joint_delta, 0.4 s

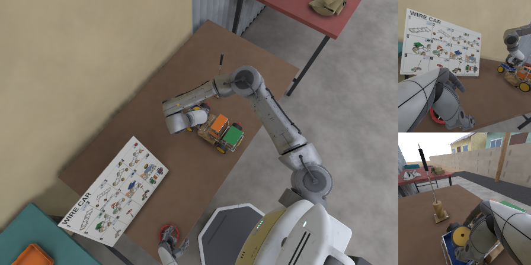R joints 86 49 -105 82 -104 100 22, 617 -360 128, 41 -41 -81, -74 -67 -3, 35, tips 12 13 134, 17 81 136, 7 49 68, -11 47 60. L joints -10 65 -25 137 -139 27 -109, 344 142 93, 0 -77 -64, -100 0 0, 39, tips 12 -13 134, 16 -89 135, 7 -47 80, -11 -43 72. Torso joints 690. Base. Camera 298 92 1204, 21 -31 -93, -81 -59 1

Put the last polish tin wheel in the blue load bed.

R486489498487493489504485t501519498i502481496m500499500r500499500 L500500500500500500500501t500500500i500500500m500500500r500499500
